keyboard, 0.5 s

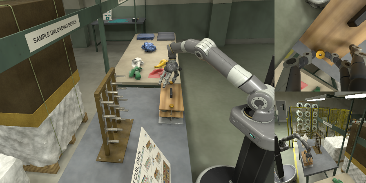R 244 744 1436, -1 100 -1, -84 -2 -54, 25, tips 0 -25 175, 30 99 175, 0 23 177, -30 95 176. Base. Camera 902, -3 50 87, 100 5 0

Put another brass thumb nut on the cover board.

> f1 e18 x15
